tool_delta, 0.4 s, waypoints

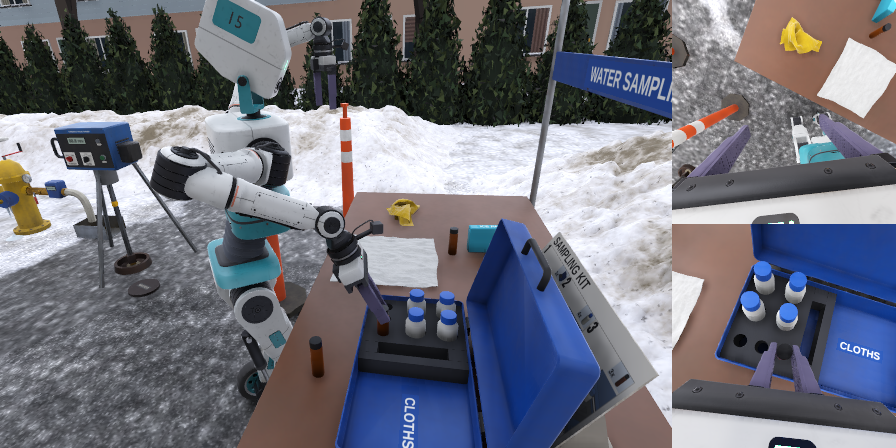R 79 567 739, 44 90 -3, -5 0 -100, 27. L -48 202 1528, 0 100 0, 39 0 -92, 128. Base. Camera 667, -2 42 91, 100 5 0

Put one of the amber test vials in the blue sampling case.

R496500509500500500496 L500500500 B500500500
